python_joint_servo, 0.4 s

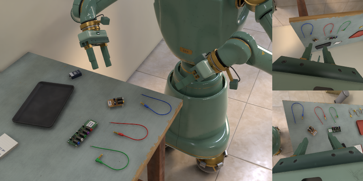R joints 62 41 -36 114 -138 96 -75, 557 -136 141, 37 56 -75, 89 2 45, 68. L joints 56 48 -27 117 113 -95 159, 522 168 157, 29 -65 -70, 92 -1 39, 36. Torso joints 222. Camera 1235 505 824, -61 -44 -66, -56 83 -5
right.servo_j([1.089, 0.714, -0.632, 1.988, -2.401, 1.672, -1.315])
right.gripper.move(0.068)
left.servo_j([0.983, 0.836, -0.477, 2.045, 1.974, -1.654, 2.776])
left.gripper.move(0.036)
torso.move(0.222)

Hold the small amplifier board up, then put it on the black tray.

right.servo_j([1.194, 0.681, -0.748, 1.913, -2.418, 1.743, -1.392])
left.servo_j([0.982, 0.835, -0.477, 2.044, 1.973, -1.653, 2.775])
